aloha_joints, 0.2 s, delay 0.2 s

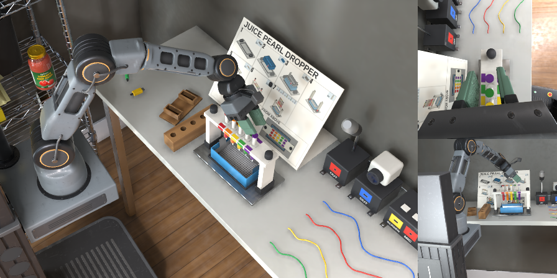R joints 18 23 92 135 -49 80, 547 -267 244, 19 -63 -76, -96 -29 1, 32. Torso joints 517. Base. Camera -121 -1059 1471, 34 52 -78, 84 -55 0
[0.318, 0.400, 1.605, 2.350, -0.855, 1.403, 0.34, 0.517, 0.000, 0.000, 0.000]

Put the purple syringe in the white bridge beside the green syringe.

[0.178, 0.238, 1.680, 2.381, -1.008, 1.443, 0.34, 0.517, 0.000, 0.000, 0.000]
